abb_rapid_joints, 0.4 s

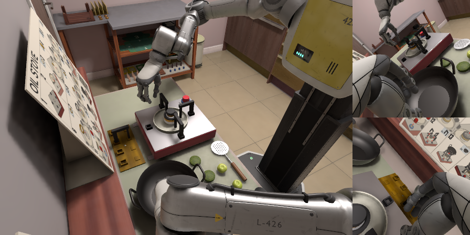R joints 29 68 -42 123 48 -56 38, 590 -297 163, 0 3 -100, 92 40 1, 23, tips 15 30 134, 26 70 135, 7 70 135, -11 44 69. L joints 69 41 -64 63 127 -74 -81, 693 135 158, -6 -19 -98, 26 94 -20, 26, tips 15 -30 134, 26 -72 136, 7 -72 135, -11 -43 71. Torso joints 792. Base. Camera 799 350 699, -32 -64 -69, -90 44 1
T_ROB_R: MoveAbsJ [28.9,68.4,-42.1,123.3,47.7,-56.4,37.8], vmax, fine, tool0;
T_ROB_R: g_MoveTo 23.5;
T_ROB_R: Set_thumb [15.3,30.4,133.8];
T_ROB_R: Set_index [25.7,70.0,135.3];
T_ROB_R: Set_middle [6.8,70.2,135.4];
T_ROB_R: Set_ring [-10.9,43.9,69.0];
T_ROB_L: MoveAbsJ [68.7,40.8,-64.1,62.9,126.9,-73.7,-80.8], vmax, fine, tool0;
T_ROB_L: g_MoveTo 25.9;
T_ROB_L: Set_thumb [15.1,-29.7,134.1];
T_ROB_L: Set_index [25.6,-71.8,135.9];
T_ROB_L: Set_middle [6.8,-71.8,135.5];
T_ROB_L: Set_ring [-11.0,-43.4,71.0];
Set_torso [792.1];
Set_base [0.0,0.0,0.0];

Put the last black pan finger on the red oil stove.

T_ROB_R: MoveAbsJ [44.3,63.5,-50.0,104.4,77.7,-50.3,-8.8], vmax, fine, tool0;
T_ROB_R: g_MoveTo 23.9;
T_ROB_R: Set_thumb [15.1,29.7,133.7];
T_ROB_R: Set_index [25.2,70.1,135.3];
T_ROB_R: Set_middle [6.8,70.3,135.3];
T_ROB_R: Set_ring [-11.0,43.7,70.8];
T_ROB_L: MoveAbsJ [68.7,40.9,-64.1,63.1,127.0,-73.7,-80.7], vmax, fine, tool0;
T_ROB_L: g_MoveTo 26.3;
T_ROB_L: Set_thumb [15.5,-29.7,134.1];
T_ROB_L: Set_index [25.6,-72.5,135.9];
T_ROB_L: Set_ring [-11.1,-44.0,70.5];
